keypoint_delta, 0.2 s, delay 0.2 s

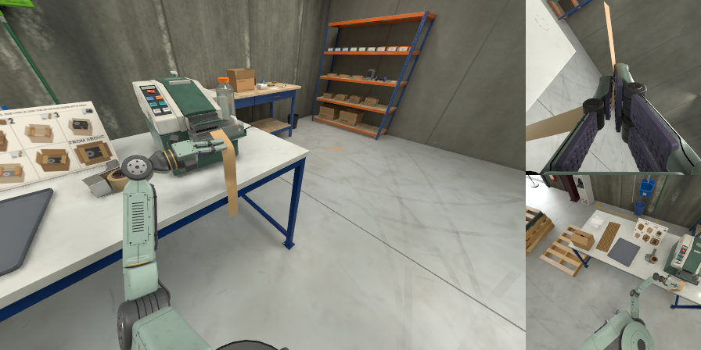R -148 265 555, 79 0 61, 30 -87 -39, 1. Base. Head -12 35. Camera 455, 0 57 82, 100 0 0

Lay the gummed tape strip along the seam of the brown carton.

R511450486501495497500504498 B500500500 E500500
